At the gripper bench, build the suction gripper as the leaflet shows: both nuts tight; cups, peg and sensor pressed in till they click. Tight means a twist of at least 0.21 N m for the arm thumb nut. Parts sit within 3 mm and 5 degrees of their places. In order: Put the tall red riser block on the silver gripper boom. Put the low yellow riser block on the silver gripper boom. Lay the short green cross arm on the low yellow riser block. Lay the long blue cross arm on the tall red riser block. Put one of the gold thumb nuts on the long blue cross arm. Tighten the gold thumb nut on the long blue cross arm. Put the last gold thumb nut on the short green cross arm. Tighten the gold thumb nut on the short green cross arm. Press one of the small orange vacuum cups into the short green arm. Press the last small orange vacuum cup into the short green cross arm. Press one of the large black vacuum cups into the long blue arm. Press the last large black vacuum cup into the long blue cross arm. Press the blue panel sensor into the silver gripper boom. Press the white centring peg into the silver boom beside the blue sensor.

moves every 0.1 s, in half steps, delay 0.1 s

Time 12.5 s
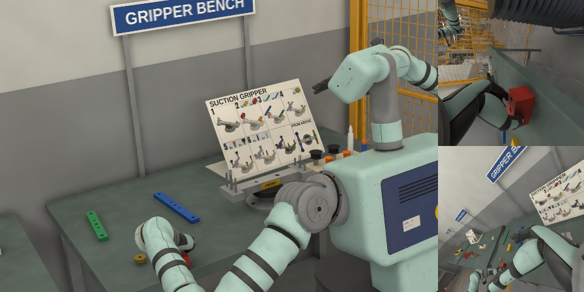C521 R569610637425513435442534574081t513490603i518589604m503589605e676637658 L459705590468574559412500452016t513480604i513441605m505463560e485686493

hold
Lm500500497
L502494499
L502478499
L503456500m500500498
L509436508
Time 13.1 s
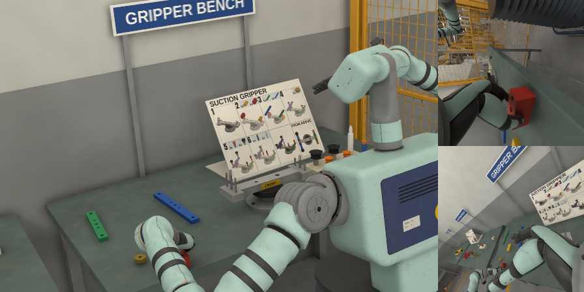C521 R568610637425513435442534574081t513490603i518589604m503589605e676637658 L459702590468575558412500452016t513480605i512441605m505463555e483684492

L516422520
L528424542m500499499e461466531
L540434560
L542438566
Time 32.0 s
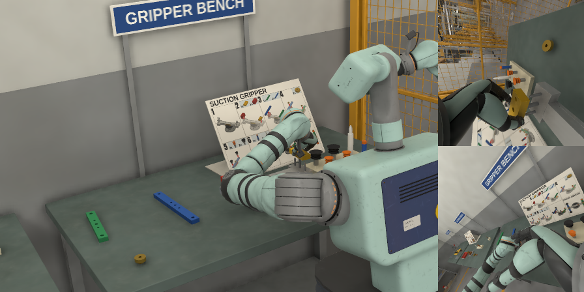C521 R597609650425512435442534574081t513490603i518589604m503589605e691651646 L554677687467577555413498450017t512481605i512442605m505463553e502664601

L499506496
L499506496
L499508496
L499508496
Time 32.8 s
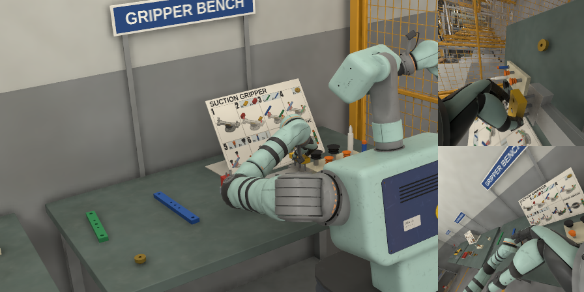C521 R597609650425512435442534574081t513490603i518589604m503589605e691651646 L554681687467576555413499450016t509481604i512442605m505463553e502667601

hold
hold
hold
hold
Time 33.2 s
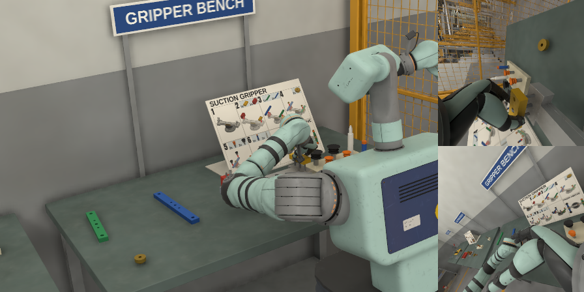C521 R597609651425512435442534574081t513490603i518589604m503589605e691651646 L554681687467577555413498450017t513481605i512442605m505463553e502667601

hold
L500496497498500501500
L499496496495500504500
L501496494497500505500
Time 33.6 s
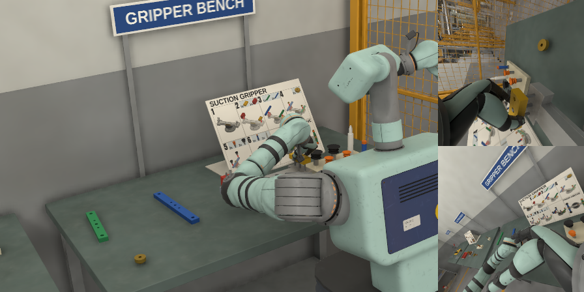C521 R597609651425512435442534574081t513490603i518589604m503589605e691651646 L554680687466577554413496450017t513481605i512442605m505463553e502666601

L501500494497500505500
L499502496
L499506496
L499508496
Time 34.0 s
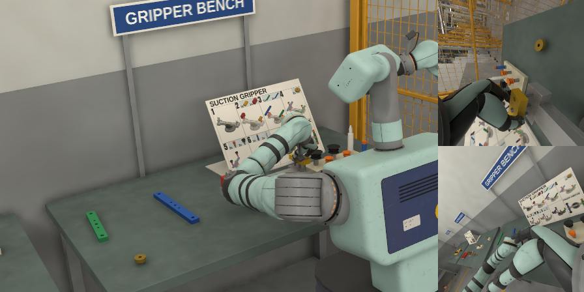C521 R597609651425512435442534574081t513490603i518589604m503589605e691651646 L554681687464577553413494450017t512481605i512442605m505463553e503665602

L499508496
L499508496
L499508496
L499508496
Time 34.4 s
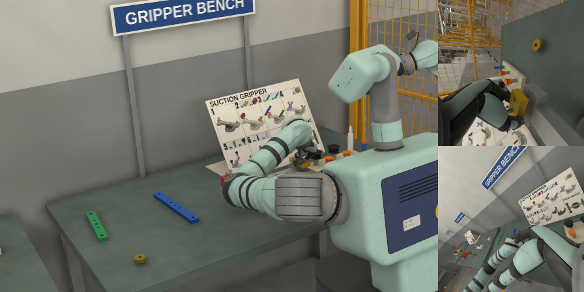C521 R597609651425512435442534574081t513490603i518589604m503589605e691651646 L554684687464577553413494450017t512481605i512442605m505463553e503666601

L499508496
L499508496
L499506496
L499506496
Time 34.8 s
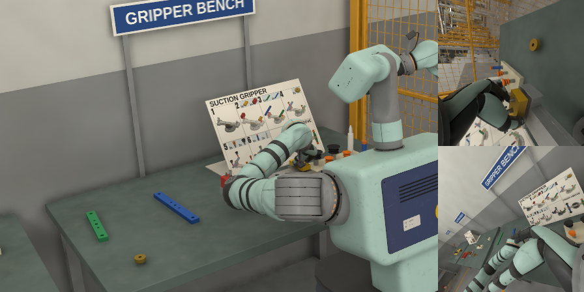C521 R597609651425512435442534574081t513490603i518589604m503589605e691651646 L554687687464577553413494450016t512481605i512442605m505463553e503668600

L499506496
hold
hold
L499502496
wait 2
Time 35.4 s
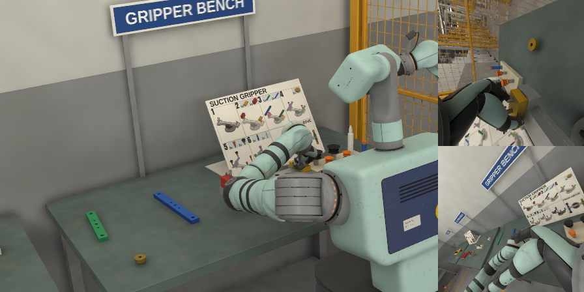C521 R597609651425512435442534574081t513490603i518589604m503589605e691651646 L554688687464577553413494450017t511481605i512442605m505463553e503669600

R519496492 L499498496500500500500t502491498i502508498
R541496488 L499496496t500499500i500501500
R560498483 Lt500501500i500499500
R572498479 L500496497t500502500i500499500
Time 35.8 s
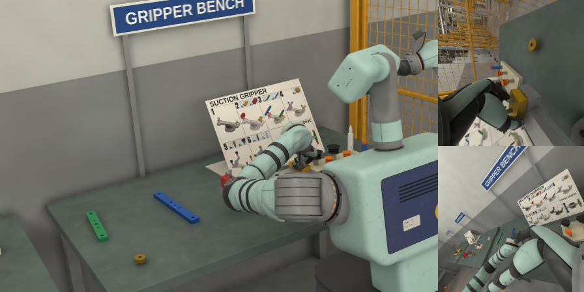C521 R605609649424512436442534574081t513490603i518589604m503589605e693656643 L554688687464577553413494450018t511482605i512440606m505463553e503669600

R574496481 Lt500502500i500498500
R569496481 L501492494t500502500i500498500
R553498484 L505474486t501506500i500493500m500501503
R539498488 L504452476t501508500i500492500m500500505
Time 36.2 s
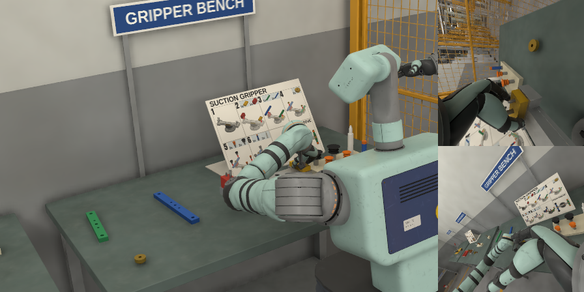C521 R619609646424512436442534574081t513490603i518589604m503589605e696661639 L555686686464577553413494450022t511484605i512438606m505463553e503669600

R521496491 L478440469t501506500m500501506
L447438468502500499500t501503500i501497500m500500505
L423450469502502499500m500500504
L405466470502504499500
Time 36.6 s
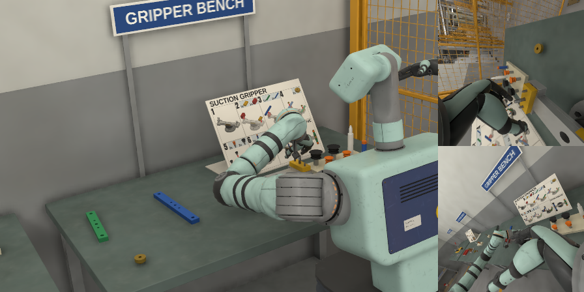C521 R623609645425512435442534574081t513490603i518589604m503589605e697663638 L545673679465576554413495451032t512491605i513431606m505464561e493663596

L399480472
L399490472502502499500m500500501
L398494470502502499500
L398496470502502499500e454512442
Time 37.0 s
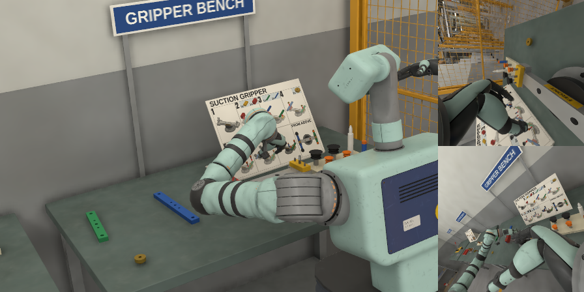C521 R623609645425512435442534574081t513490603i518589604m503589605e697663637 L526671674467576556412496453032t512491605i513430606m505463562e482663587

L399498472502504499500e461512444
L398498470e464506444
L398498470500502500500
L399498472502502499500
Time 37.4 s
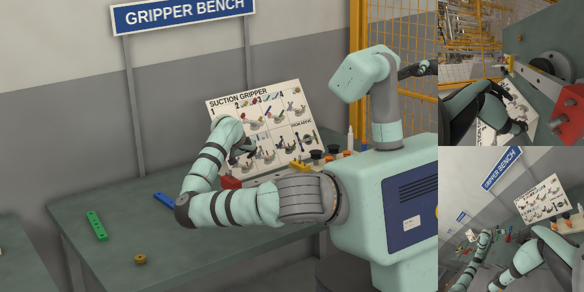C521 R623609645425512435442534574081t513490603i518589604m503589605e697663637 L503671668469576557411498455032t512491605i513430606m505464562e472665574

L399498472502502499500
L398500470503502500500
L401506471503502500500
L405516473502502499500
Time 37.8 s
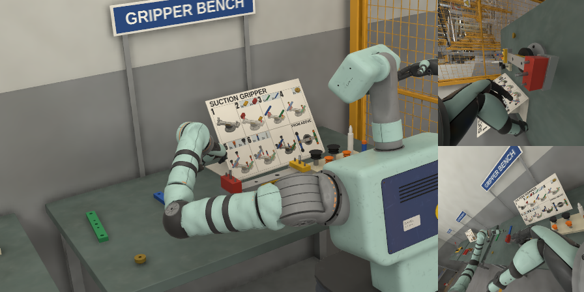C521 R622609645425512435442534574081t513490603i518589604m503589605e697663637 L478672661471575560410499457032t512491605i513430606m505464562e466665560

L415538475500502500500
L426560480500502500500
L438570482
L446570483501500502500
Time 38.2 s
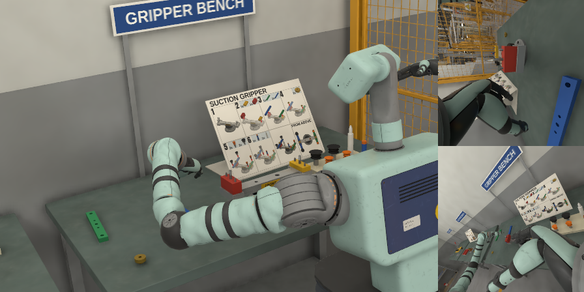C521 R622609645425512435442534574081t513490603i518589604m503589605e697663637 L461684657473575561409500459032t512491605i513430606m505464562e466670555

L460558485
L474540490
L487520493500500500500
L495504497
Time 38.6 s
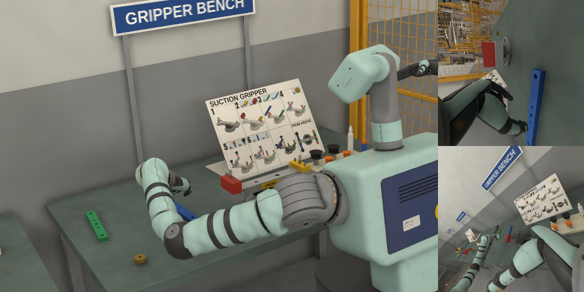C521 R622609645425513435442534574081t513490603i518589604m503589605e697663637 L454694655473574561408500460032t512491605i513430606m505464562e467675554

hold
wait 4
L502498499
hold
hold
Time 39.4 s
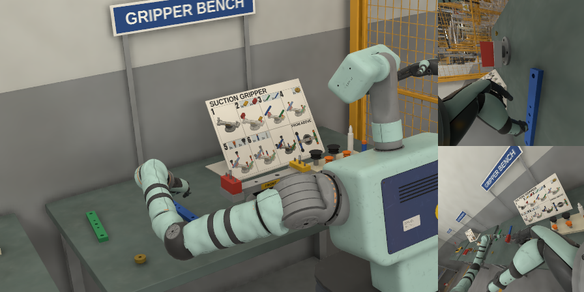C521 R622609645425512435442534574081t513490603i518589604m503589605e697663637 L454694655473574561409500459032t512491605i513430606m505464562e467675554

hold
B501503500
B504512500
L498498497 B507524500
B510535500
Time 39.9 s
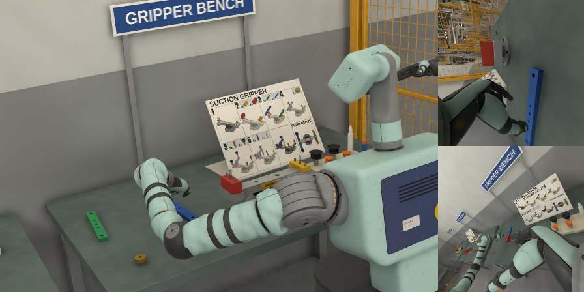C521 R621610645425512435442534574081t513490603i518589604m503589605e691663636 L452693655473574561409500459032t512491605i513430606m505464562e462675553

B514545500
B516552500
B517557499
B518558499
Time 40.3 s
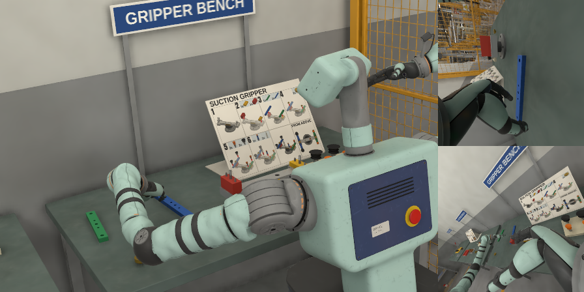C521 R600609640425513435442534574081t513490603i518589604m503589605e675662633 L432694650473575561409500459032t512491605i513430606m505464562e446675549

B517557500
B516553500
B514547500
B511538500
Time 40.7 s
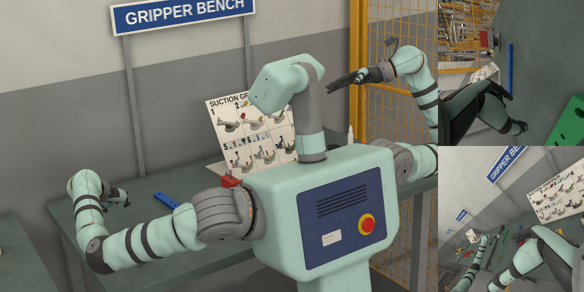C521 R575609634425513436442534574081t513490603i518589604m503589605e650663627 L407694645473574561408501460032t512491605i513430606m505464562e420675544

B508527500
B505514500
hold
hold
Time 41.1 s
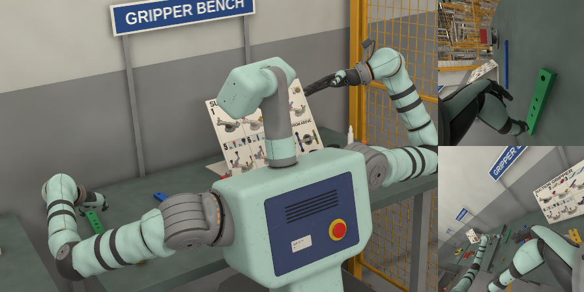C521 R561609631425513435442534574081t513490603i518589604m503589605e637663624 L393695641474575561409501460032t512491605i513430606m505464562e407675541

hold
hold
hold
hold
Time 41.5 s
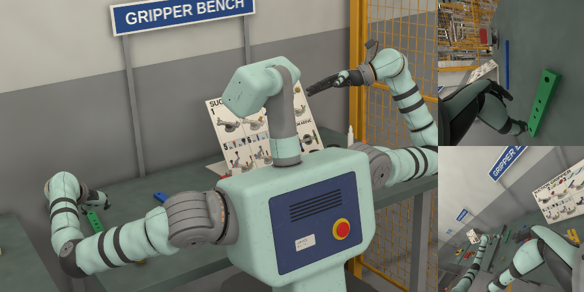C521 R563609632425512435442534574081t513490603i518589604m503589605e637663624 L395694642473574561408500460032t512491605i513430606m505464562e407675541

hold
hold
hold
hold
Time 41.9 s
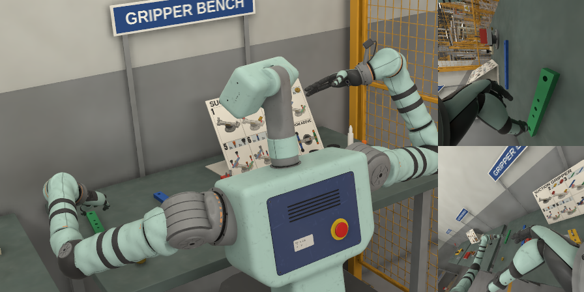C521 R562609632425512435442534574081t513490603i518589604m503589605e637663624 L394694642473574561408500460032t512491605i513430606m505464562e407675541

L499510498t500499500i500501500
L500520500500502500500t500494500i500506500m500500499
L503522500t500499500i500501500m499500500
L503518500t500493499i500506499m500500499
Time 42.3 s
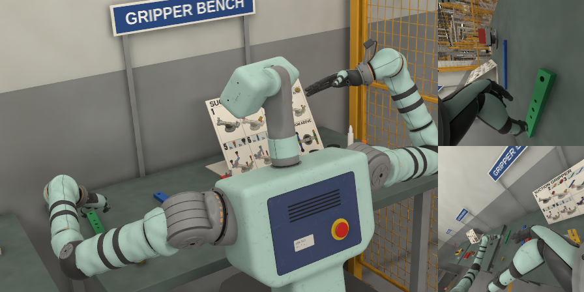C521 R562609632425512435442534574081t513490603i518589604m503589605e637663624 L394697642474575561408500460030t513490605i513432606m505463562e408676541

L500508497501500502500t500501500i500499500m500500501
L500500497
Li500497500
hold
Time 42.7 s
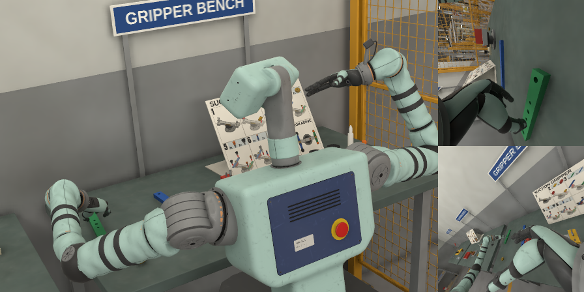C521 R563609632425512435442534574081t513490603i518589604m503589605e637663624 L395700642473574562408500460028t512489605i513433605m505464563e409677541

hold
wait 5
L495518509
L490536520500502500500
L492536519
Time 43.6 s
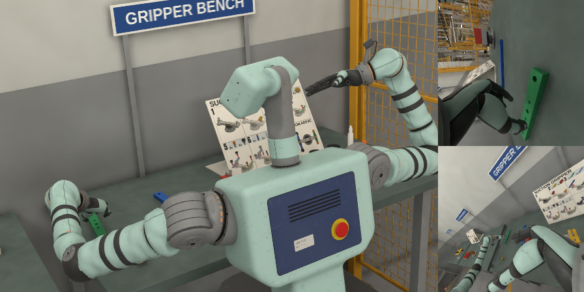C521 R563609631425512435442534574081t513490603i518589604m503589605e637663624 L394701643474574562408500461029t512489605i513432605m505464563e409678543

L496528514
L498514507500500500500
hold
hold
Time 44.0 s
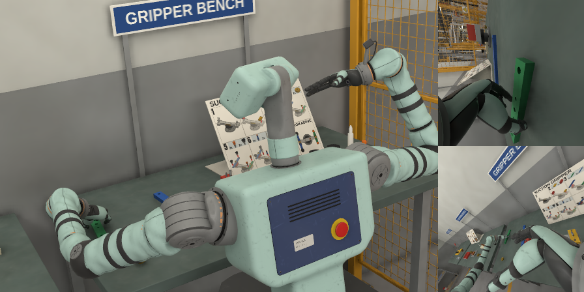C521 R562609632425512435442534574081t513490603i518589604m503589605e637663624 L393708647475574562408500462029t512489605i513432605m505464563e412679548

hold
L499498498
hold
hold
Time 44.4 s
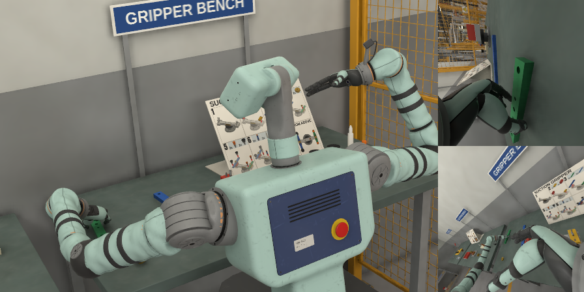C521 R563609632425512435442534574081t513490603i518589604m503589605e637663624 L392708647474574562408500462029t512489605i513432605m505464563e412679548

Lt500496500i500503500
L500496497t500491500i500508500
Lt500487500i500512500
Lt500488500i500512500
Lt500494500i500507500
